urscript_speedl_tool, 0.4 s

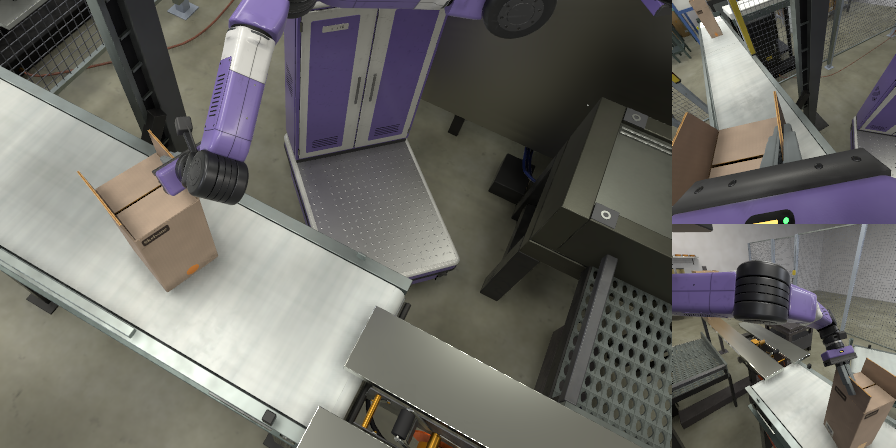R -263 843 573, -50 66 56, 74 -1 67, 3. Camera 1158, 7 88 47, 100 -8 0

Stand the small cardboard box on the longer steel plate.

speedl(in_tool([0.050, -0.016, -0.099, 0.22, 0.01, -0.19]), a=5)
rq_move(255)
